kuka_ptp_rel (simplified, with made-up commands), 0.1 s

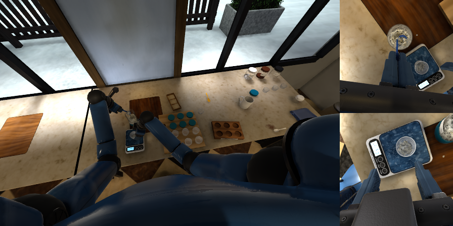R joints -36 15 86 17 -84 -43, 462 139 158, 7 41 -91, 98 -18 0, 66. L joints 6 20 98 12 -101 132, 604 225 255, 30 -17 -94, -71 -70 -10, 6. Torso joints 770. Base. Head -10 57. Camera 100 -13 922, 53 -10 -84, -18 -98 0

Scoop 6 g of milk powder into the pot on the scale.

R: PTP_REL {A1 0.06, A2 0.05, A3 -0.12, A4 0.04, A5 0.03, A6 -0.06}
L: PTP_REL {A1 -0.50, A2 -2.11, A3 2.89, A4 -0.89, A5 -1.33, A6 0.29}
L: GRIP(0.0)
